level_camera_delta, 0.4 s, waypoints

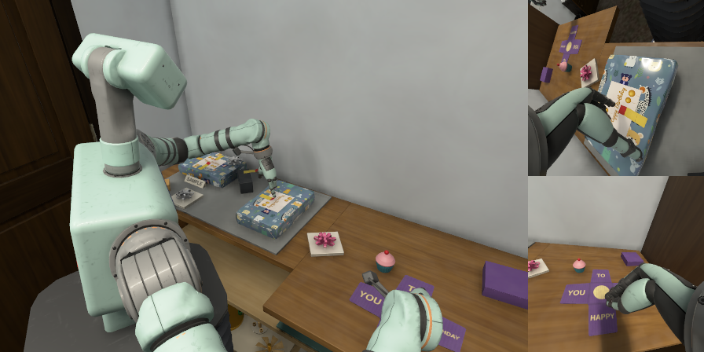R 237 590 477, -23 83 51, 92 0 40, 0, tips 10 33 104, 18 39 104, 3 41 105. L -21 644 1043, -8 92 39, -52 -37 77, 57, tips 13 8 104, 13 -86 105, 5 -37 65. Base. Camera 750, -3 50 86, 100 5 0

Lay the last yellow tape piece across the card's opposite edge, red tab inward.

R500500500500500500501t501503499i500502500m500499500 L499499502500500500501t500500500i500503501m500500498 B500500499
